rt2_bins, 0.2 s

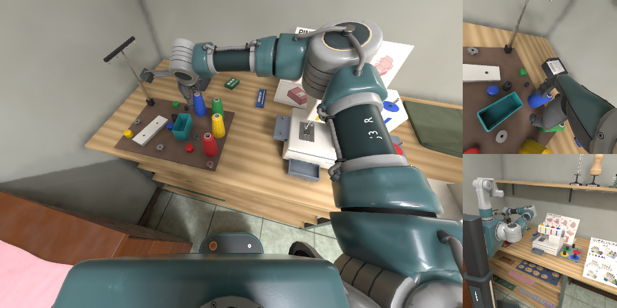R 604 161 140, 0 0 -100, 94 34 0, 46, tips 15 16 124, 24 77 125, 6 78 125, -10 40 66, -21 39 60. Base. Head 0 59. Camera 122 -1 542, 51 0 -86, 0 -100 0

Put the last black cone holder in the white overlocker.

0 134 158 112 128 128 128 132 128 128 128 128 128 128 128 128 128 128 128 128 128 128 128 128 128 128 128 128
